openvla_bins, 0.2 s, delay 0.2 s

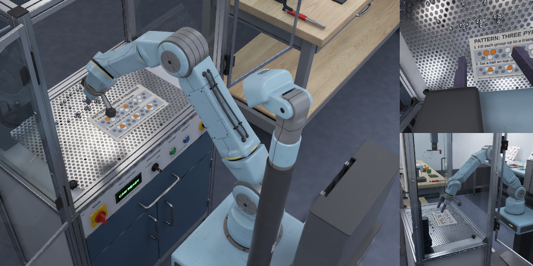R -342 -103 1691, -37 40 84, 63 -56 54, 72. Base. Camera 2100, 3 -68 -73

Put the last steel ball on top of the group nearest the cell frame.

134 128 123 128 128 128 254 128 128 128
